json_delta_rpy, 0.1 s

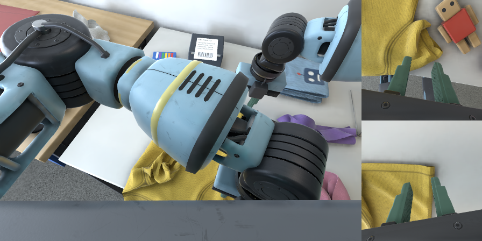R 512 -184 837, 1 8 -100, -22 -97 -8, 29. L 257 -113 854, 0 0 -100, -38 -93 0, 32. Base. Head 0 58. Camera 197 0 1252, 52 0 -85, 0 -100 0

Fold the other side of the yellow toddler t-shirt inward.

{"right": {"position": {"x": -0.3, "y": -2.1, "z": -2.4}, "rotation": {"roll": 0.2, "pitch": 0.3, "yaw": -2.0}}, "left": {"position": {"x": -2.7, "y": -6.6, "z": -3.8}, "rotation": {"roll": 0.0, "pitch": 0.0, "yaw": 2.9}}}
